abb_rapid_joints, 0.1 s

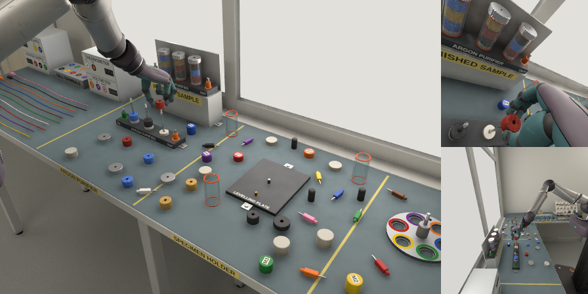R joints 14 64 50 94 73 -51 -77, 619 156 134, 0 0 -100, 97 -22 0, 22, tips 15 27 124, 24 64 126, 6 66 125, -10 42 56, -22 42 51. Torso joints 783. Base. Camera 103 -806 665, 51 66 -55, 78 -63 -4
MoveAbsJ [14.2,63.7,50.3,94.3,72.7,-51.3,-76.8], vmax, fine, tool0;
g_MoveTo 22.3;
Set_thumb [15.2,27.3,124.2];
Set_index [24.4,63.6,125.5];
Set_middle [6.3,65.7,124.9];
Set_ring [-10.1,42.1,56.1];
Set_little [-21.9,41.7,51.2];
Set_torso [783.3];
Set_base [0.0,0.0,0.0];

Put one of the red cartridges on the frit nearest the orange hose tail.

MoveAbsJ [13.9,64.4,49.8,94.1,71.9,-51.2,-76.1], vmax, fine, tool0;
g_MoveTo 7.5;
Set_thumb [17.2,42.0,120.6];
Set_index [22.6,55.5,123.2];
Set_middle [5.8,59.7,122.5];
Set_ring [-10.5,41.6,56.6];
Set_little [-21.4,41.3,51.5];
Set_base [-0.1,-0.2,0.0];
